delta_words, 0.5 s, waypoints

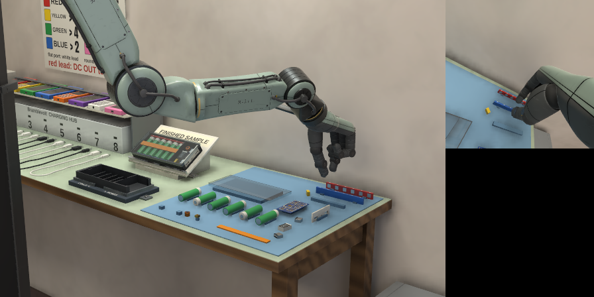R 247 515 1625, 7 99 10, 75 -12 65, 3, tips 19 40 149, 21 72 150, 8 53 89, -13 48 80. Camera 596, 0 28 96, 100 0 0

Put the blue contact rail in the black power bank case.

R right 43 down 23 near 7 tipright 1 open 1t500499499i500501500m500499500r500500500
